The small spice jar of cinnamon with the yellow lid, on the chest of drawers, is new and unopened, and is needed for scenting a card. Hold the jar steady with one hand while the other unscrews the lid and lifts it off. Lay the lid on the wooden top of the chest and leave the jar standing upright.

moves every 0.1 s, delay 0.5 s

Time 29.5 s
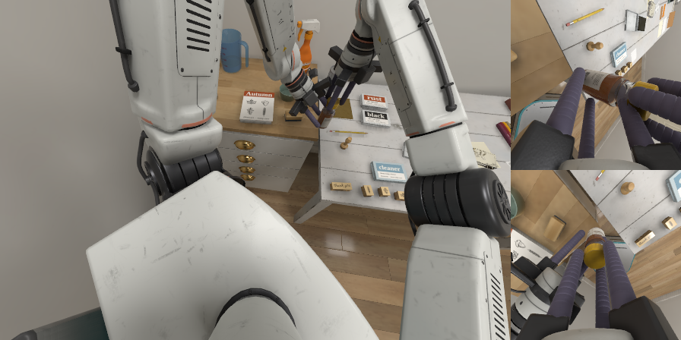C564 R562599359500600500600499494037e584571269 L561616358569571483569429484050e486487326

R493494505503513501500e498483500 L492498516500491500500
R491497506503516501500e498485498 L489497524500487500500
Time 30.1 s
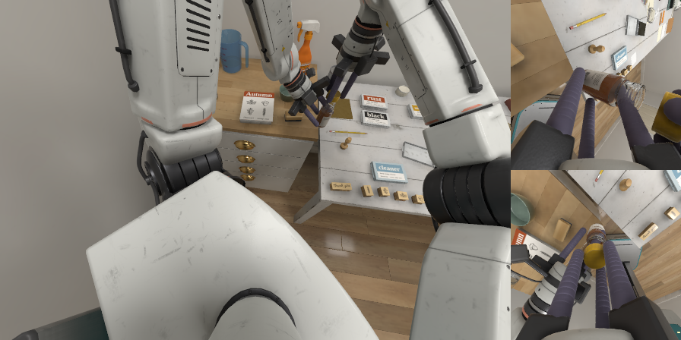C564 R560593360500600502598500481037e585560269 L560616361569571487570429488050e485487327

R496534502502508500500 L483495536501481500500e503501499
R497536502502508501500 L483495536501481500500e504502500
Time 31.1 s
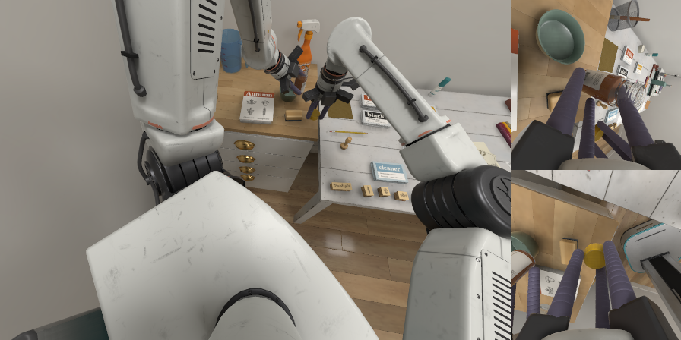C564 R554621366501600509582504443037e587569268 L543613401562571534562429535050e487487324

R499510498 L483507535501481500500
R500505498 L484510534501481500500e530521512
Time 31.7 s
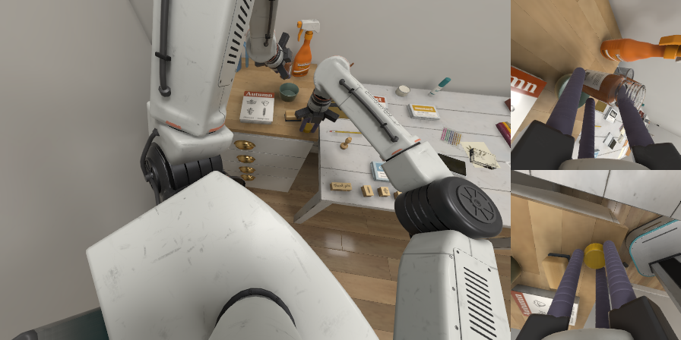C564 R553639366501599510579505439037e587579267 L531615426541571557541430558050e500492327

L493524514501487500500
L495519507501491500500
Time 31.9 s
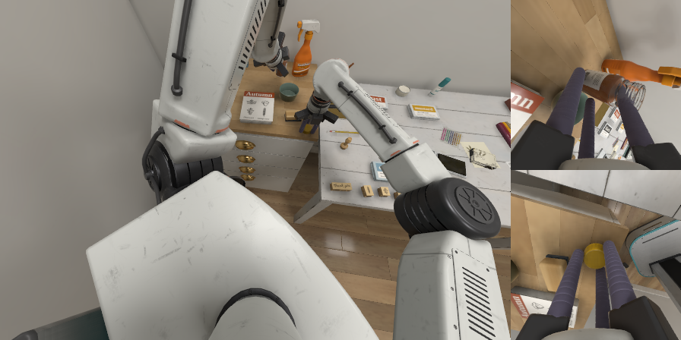C564 R553640366501599510579505439037e587580267 L528618434533571562532430563050e505496329

L498511502501495501500e510516506
L499505499e501507506
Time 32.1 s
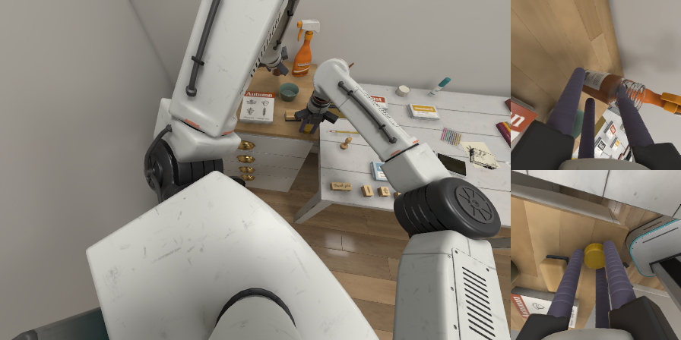C564 R553640366501599510579505439041e587580267 L525623441523571566523430568050e512502332

L499501498500500500500e500504505
L499500498500500499510
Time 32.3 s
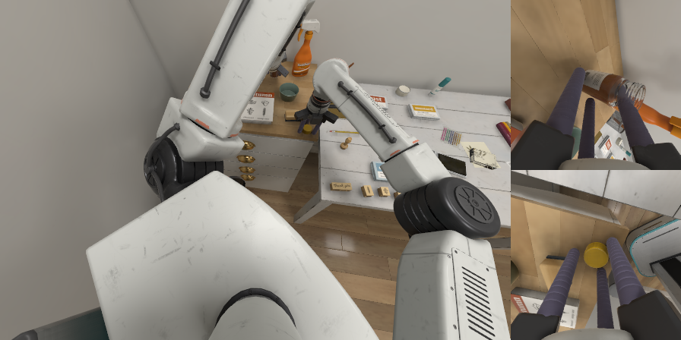C564 R553640366501599510579505439051e586580267 L523629446515571568515430570050e519509334

L499500499500500500507
L500499499
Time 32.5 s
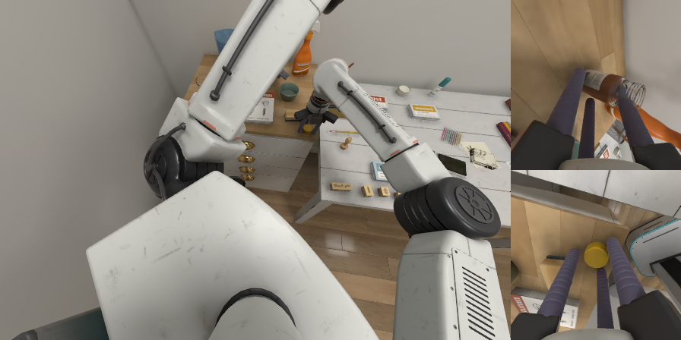C564 R553640366501599510579505439051e586580267 L522633447511571570511430570050e524514335

hold
hold
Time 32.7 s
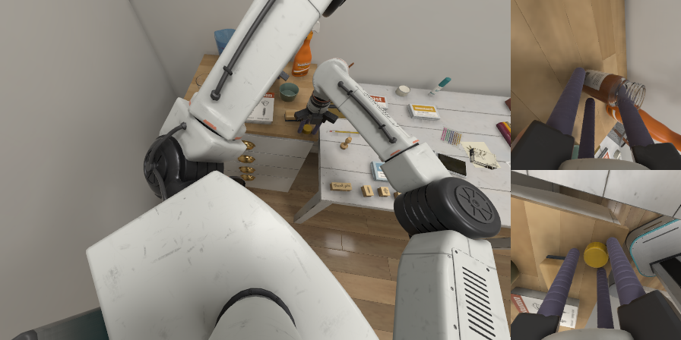C564 R553640366502599510579505439051e586580267 L522634447510571570511429570050e524516336

hold
hold
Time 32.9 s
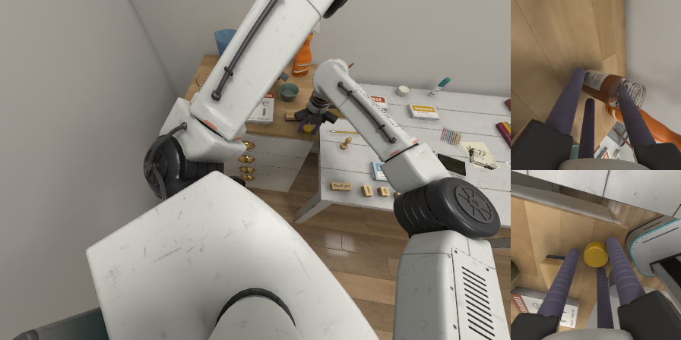C564 R553640366502599510579505439051e586580267 L522634447511571570510429570060e525516336

hold
hold
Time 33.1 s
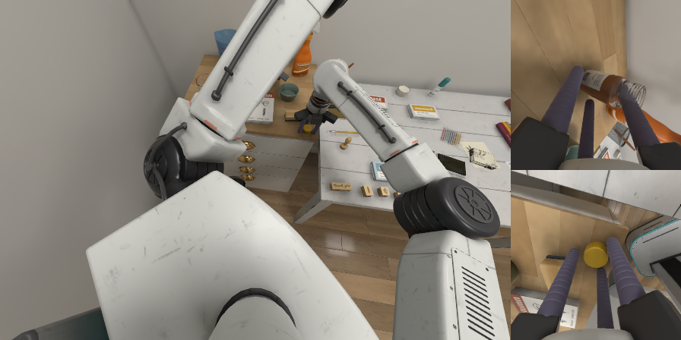C564 R553640366502599510579505439051e586580267 L522634447511571570511429570057e525516336

hold
L500498497
L501497497
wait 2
L499499499
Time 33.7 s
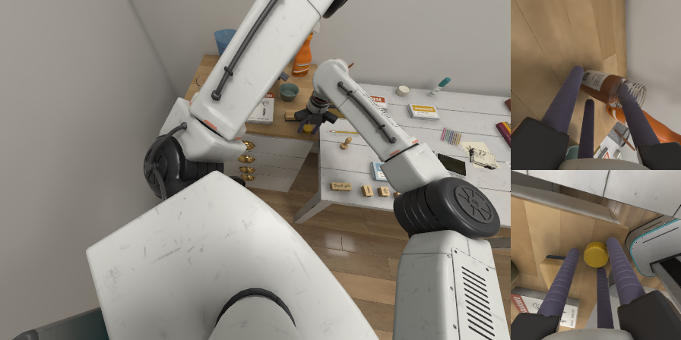C564 R553640366502599510579505439051e586580267 L522634447511571570511429570057e525516336

hold
R500496498 L499497498
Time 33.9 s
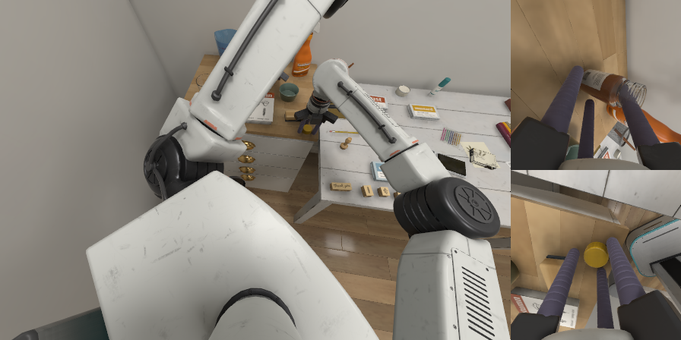C564 R553640366502599510579505439051e586580267 L522634447511571570511429570057e525516336

R500492498501500500508 L500495496500500500507
R500484498503500500500e504499498 L499491492
R500478497505500500527 L498486488500500500514
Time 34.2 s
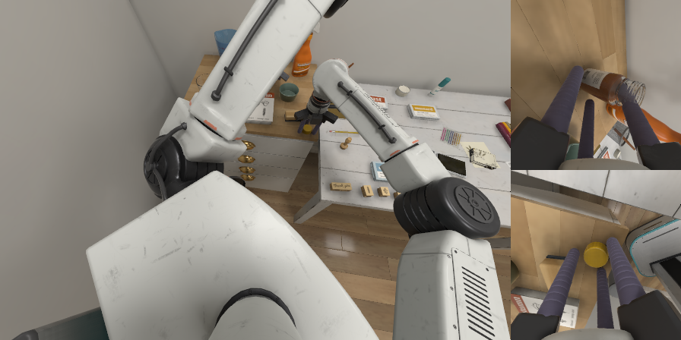C564 R553640366502599510579505439051e586580267 L522634447511571570511429570057e525516336

R499472496508500500500 L498479482
R499467495512499499521e521493486 L497473478500500500521
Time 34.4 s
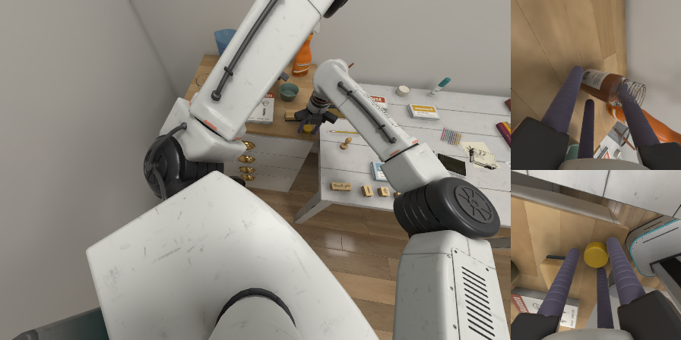C564 R553640366501599510579505439051e586580267 L522634447511571570511429570057e525516336

R499465495516500499500e525498481 L496468476
R499466495518500499522e525498480 L497465476500500500526
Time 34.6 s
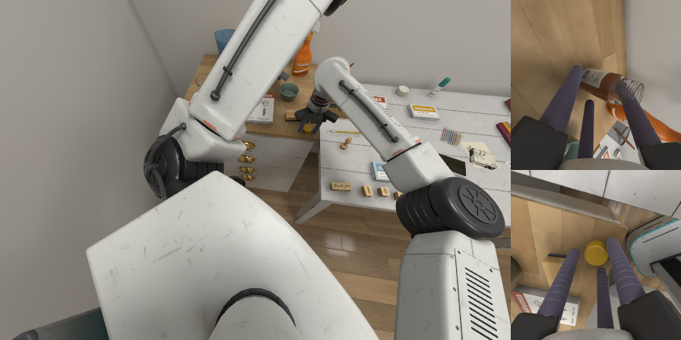C564 R553638366502599511579506439053e587579267 L522633446511571570511429570065e524515335

R499468495516500499500e522499480 L497466478
R499472495514500499500e516501485 L497470482
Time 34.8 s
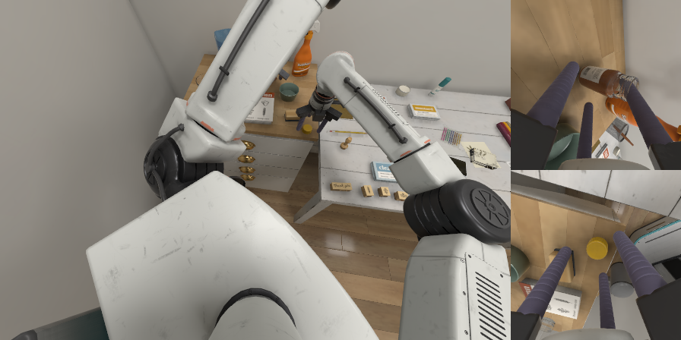C564 R553633366502599516579508439078e589578265 L521629443510571570511430570073e524512333

R499481497510500499500 L498479488
R500488498506500500500 L499487492
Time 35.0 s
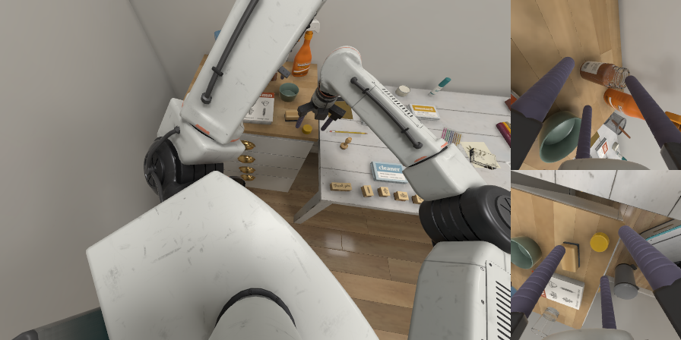C564 R553625365503596526579514441096e595576262 L520623438511571570511429570095e522507328

hold
hold
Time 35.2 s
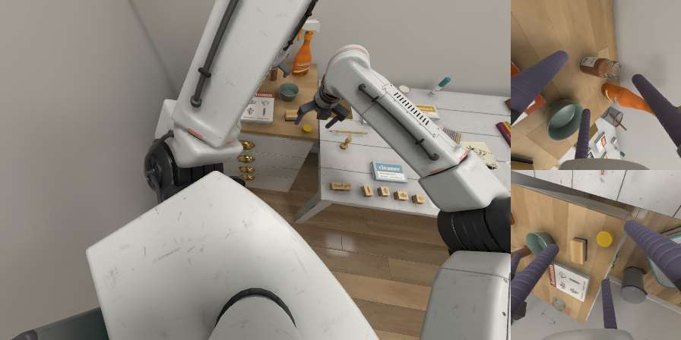C564 R553618364504592539579521443116e600575258 L520615433511571570511429570116e518500322

hold
hold
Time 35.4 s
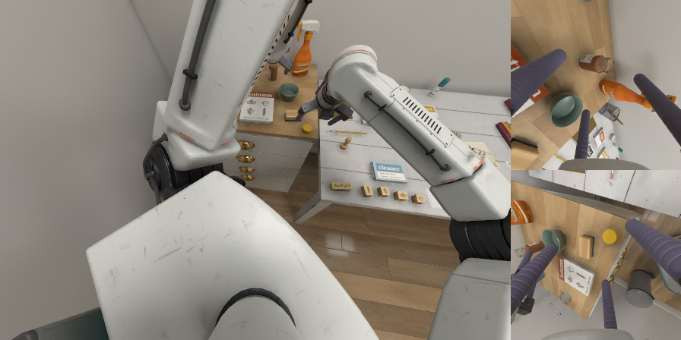C564 R553612364504588548580526445116e604575255 L519609430511571570511429570116e514495317

R499498498 L499498498
hold
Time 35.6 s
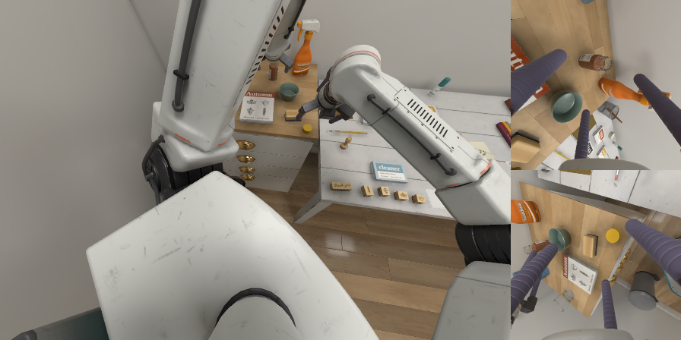C564 R553610363504586551579528446116e606575253 L519607429511571570511429570116e512492315

hold
hold
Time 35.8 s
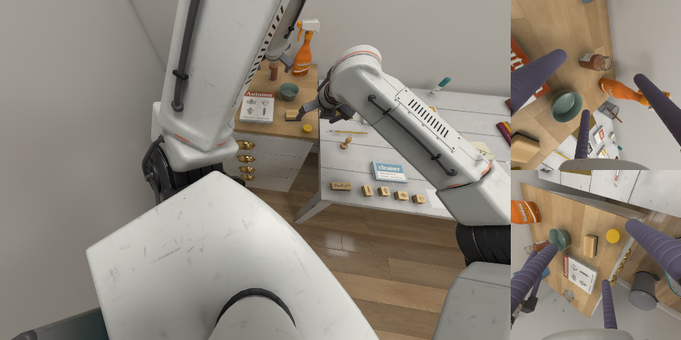C564 R553610363504586551579528446116e606575252 L519607429511571570511430570116e511492314

hold
hold
hold
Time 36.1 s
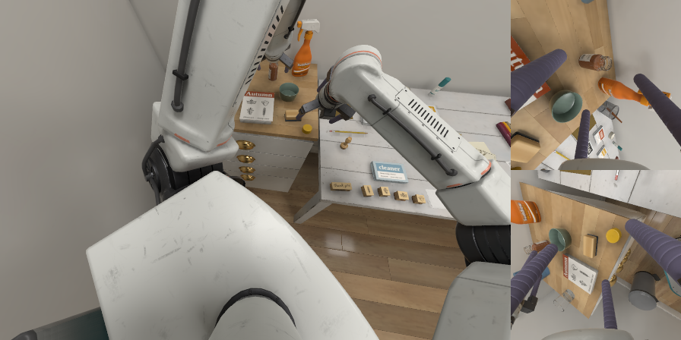C564 R553610363504586551579528446116e606575252 L519607429511571570511430570116e511492314

hold
hold
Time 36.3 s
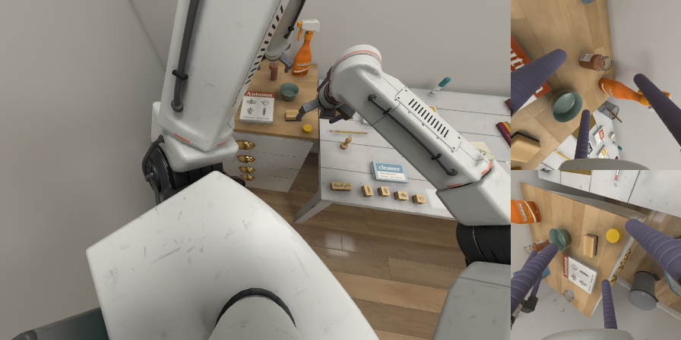C564 R553610363504586551579528446116e606575252 L519607429511571570511430570116e511492314

hold
hold
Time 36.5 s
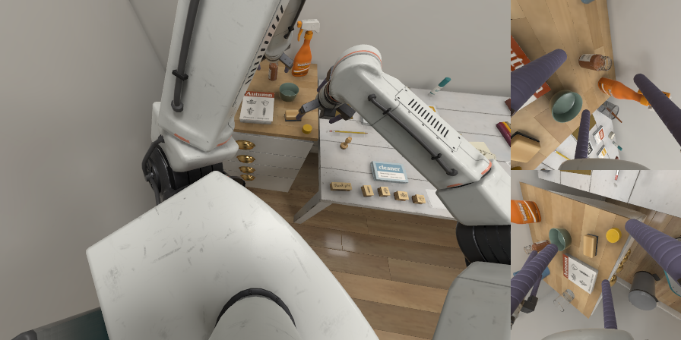C564 R553610363504586551579528446116e606575252 L519607429511571570511430570116e511492314

hold
hold
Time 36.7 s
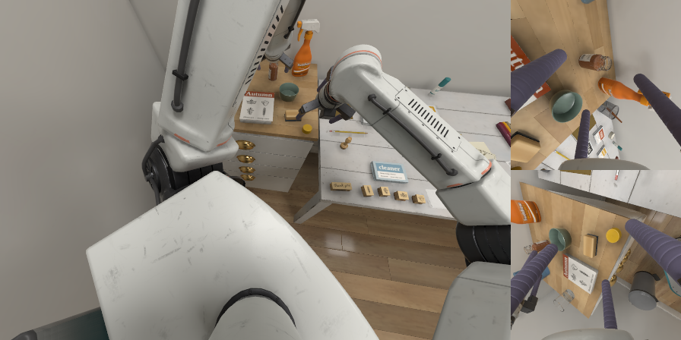C564 R553610363504586551579528446116e606575252 L519607429511571570511430570116e511492314

hold
hold
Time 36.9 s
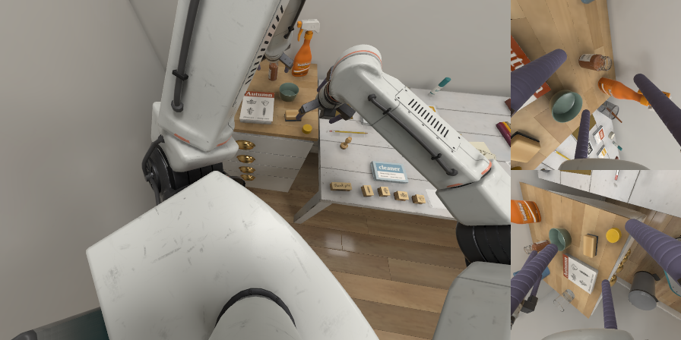C564 R553610363504586551579528446116e606575252 L519607429511571570511430570116e511492314

done
